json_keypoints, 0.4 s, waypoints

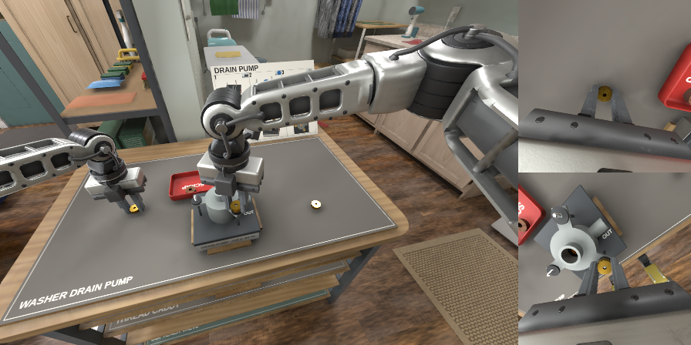R 401 -15 127, 0 0 -100, -39 -92 0, 23. L 524 265 24, 0 0 -100, 8 -100 0, 23. Base. Camera 122 -15 467, 73 -13 -67, -18 -98 0
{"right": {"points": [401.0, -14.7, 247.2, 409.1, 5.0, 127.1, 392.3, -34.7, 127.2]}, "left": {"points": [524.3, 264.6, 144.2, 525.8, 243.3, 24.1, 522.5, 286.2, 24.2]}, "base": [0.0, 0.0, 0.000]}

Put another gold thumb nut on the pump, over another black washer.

{"right": {"points": [401.0, -14.4, 243.3, 410.3, -11.7, 123.3, 391.0, -16.8, 123.4]}, "left": {"points": [524.3, 264.9, 164.2, 525.0, 254.8, 44.2, 523.4, 274.7, 44.2]}, "base": [-0.5, 0.0, 0.000]}
